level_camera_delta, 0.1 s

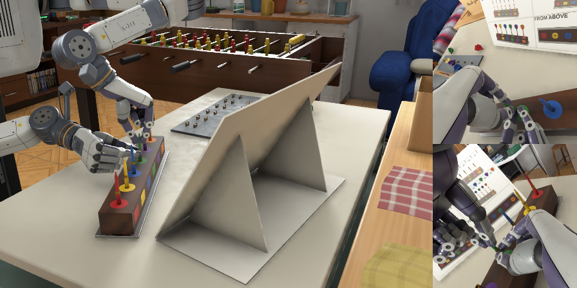R -180 374 824, 94 28 18, 18 0 -98, 0, tips 15 38 124, 16 54 126, 6 45 63, -10 43 56, -22 41 51. L -171 341 828, 2 100 -1, -95 2 -31, 0, tips 15 -40 124, 16 -55 126, 6 -44 69, -10 -41 61, -21 -40 55. Base. Camera 448, 0 40 92, 100 0 0

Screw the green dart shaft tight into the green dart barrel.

R500500500t501509497i501491496m500500500r500500500l500501500 L501500500500522500500t501490496i502512495m500500498r500500498l500500498
